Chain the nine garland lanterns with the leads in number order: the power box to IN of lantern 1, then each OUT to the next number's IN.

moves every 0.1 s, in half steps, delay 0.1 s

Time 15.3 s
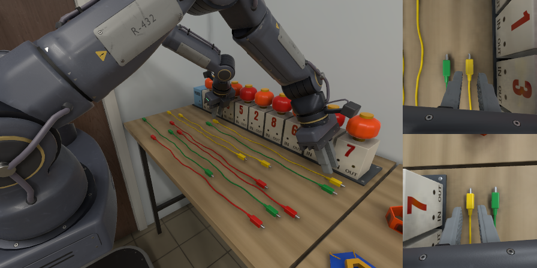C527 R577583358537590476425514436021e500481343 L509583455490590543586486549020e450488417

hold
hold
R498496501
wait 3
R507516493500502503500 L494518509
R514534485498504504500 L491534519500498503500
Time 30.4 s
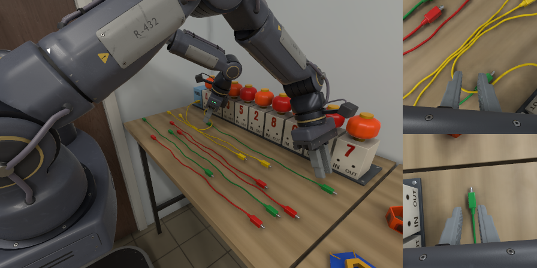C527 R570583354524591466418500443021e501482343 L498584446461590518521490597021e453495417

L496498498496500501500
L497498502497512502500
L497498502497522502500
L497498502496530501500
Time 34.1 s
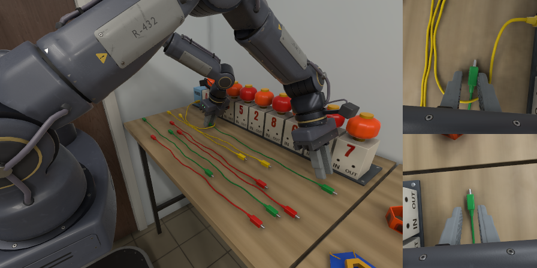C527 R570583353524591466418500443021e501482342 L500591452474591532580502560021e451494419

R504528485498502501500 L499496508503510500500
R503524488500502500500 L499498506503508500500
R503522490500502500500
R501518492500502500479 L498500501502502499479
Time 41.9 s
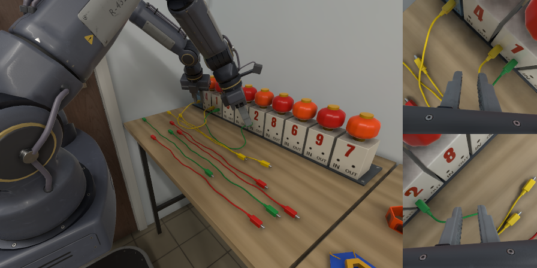C527 R534571405541591496484503401021e479469354 L489572469506590543598503482021e428468429

R504510448497538500500 L457510511500462500500e502506503
R506512447498538501500 L457514511500460500500
R506516447498540501500 L459516515499460498500
R508518450498538501500 L460518513500462497500
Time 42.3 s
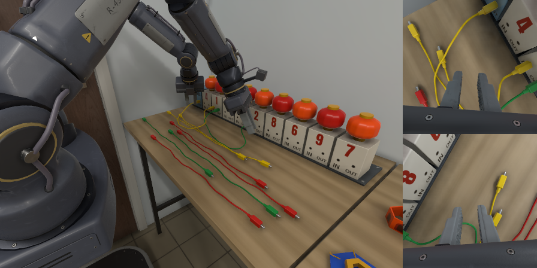C527 R535574395538591484457502410021e479469355 L481575472494590543599502510021e429469429

R508520453497538500500 L462520515500462497500
R511522453497540500500 L463522514500460500500
R509526457498540501500 L466524514499460498500
R509526464500538500500 L475522510499460498500
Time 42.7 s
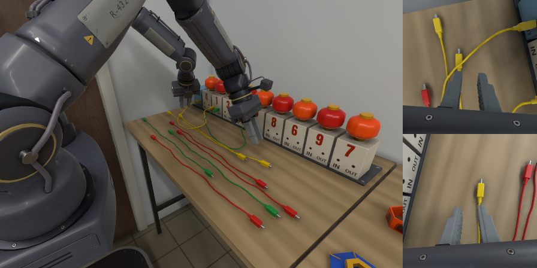C527 R537578387533591474437501423021e480472356 L474579475485590540594501534021e430471430

R507522475500536500500 L483518510499462498500
R504516485498530501500 L489514505500470500500
R503510490498520501500 L493510505500480500500
R501504494500510500500
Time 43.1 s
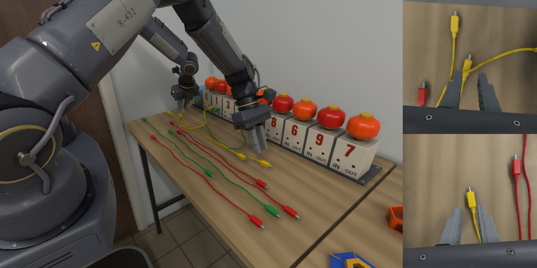C527 R539583382525591466420500440021e483477358 L471583477476591535583501555021e433475431

hold
hold
hold
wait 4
R499502496499496498500 L496502498502510499500
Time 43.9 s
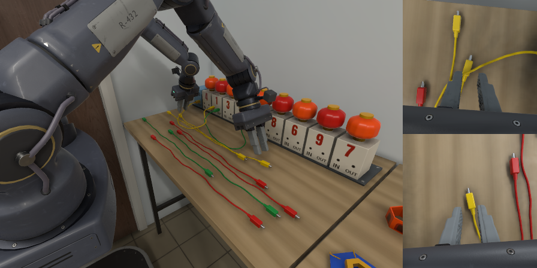C527 R539583382524591466419500442021e483478359 L471583477475591534582500557021e433476432

R500504493499492498500 L490506497502522499500
R499504491500492500500 L489506498500528500500
R500502493500492500500 L488504501500526500500
R500504493500492500500 L484504516500520500500
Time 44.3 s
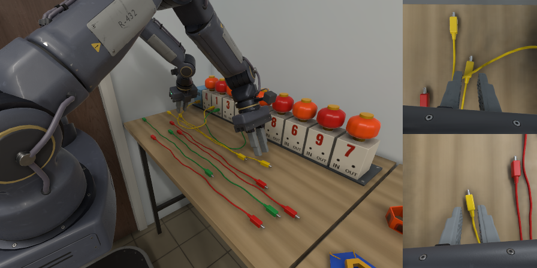C527 R539584381526590466421500439021e483478359 L470584477480591537588500547021e432474431

R500506493500492500500e507500493 L480500534500512500500e480502524
R501508494500492500500 L477500543500508500500e477506529
R501510494500494500500 L479502542500508500500
R503512493500494500500 L485520530
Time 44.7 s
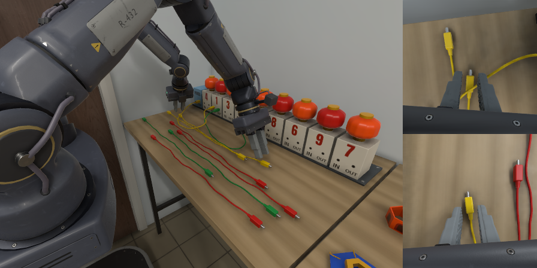C527 R539585380528590468425500434021e484477358 L466585483484591539593500537021e428474435

R503510493502494499500 L490534517
R503510493 L498532501
R503508493500498500500 L506514491
R503510493 L511502477
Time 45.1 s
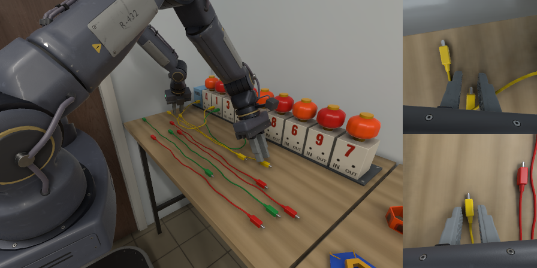C527 R540588379529590469427500431021e485478358 L464591487485591539594500535021e429478438

R504510495 L514498468
R502508496 L514498465
R502506496 L514498468
R500504497 L507498478
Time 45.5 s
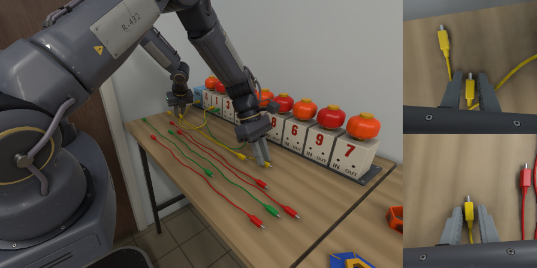C527 R541590378529590469428500431021e485480358 L467591481485591540594500535021e432477434

R500502497
hold
hold
R499500498 L502498499
R499500498503500500479 L502498499502500499479
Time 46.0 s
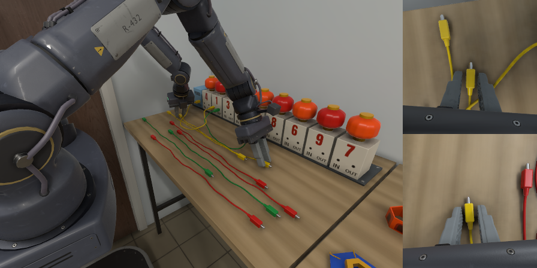C527 R541591378529590469428500431021e486480358 L468591480485591540594500535021e432477434

hold
R499498498500500500500
hold
hold
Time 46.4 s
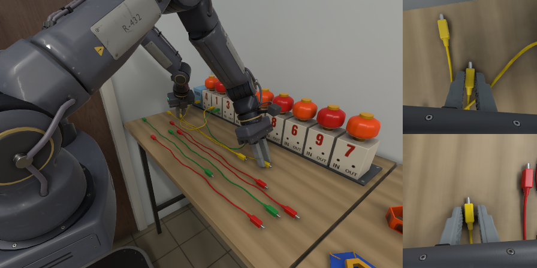C527 R541591378529591469428500431017e486480358 L468591480485590540594500535011e432477434

R499500498
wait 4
R499496498 L499494498
R499476498 L499474498500502500500
R497450500500496500500 L500448497500504500500
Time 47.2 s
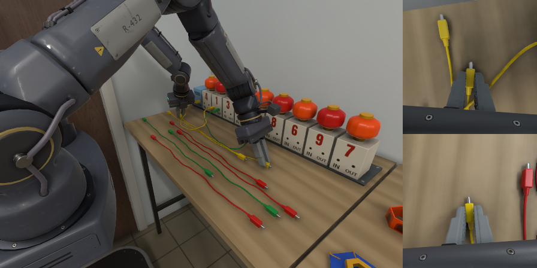C527 R541591378529591469428500431011e485479358 L468591480485590540594500535011e432476433

R495424506502486499500 L505424489500512500500
R491416511502478499500 L510416483500520500500
R489424523500470500500 L521424475500528500500e463458490
R489442533500464500500 L531440471500534500500
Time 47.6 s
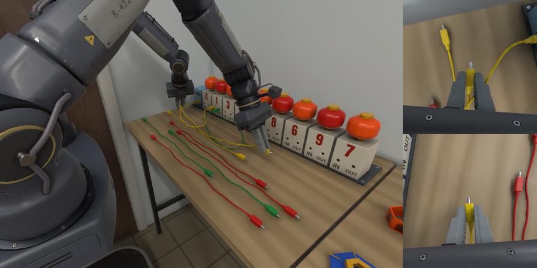C527 R540576380533591474436501423011e481468352 L470576478490590542597499524011e424466430

R492464540500462500500 L539464472501536502500
R493478542500462500500 L545480473501536502500
R496490542502462499500 L547490474500536500500
R497496544503462500500 L547494474500536500500
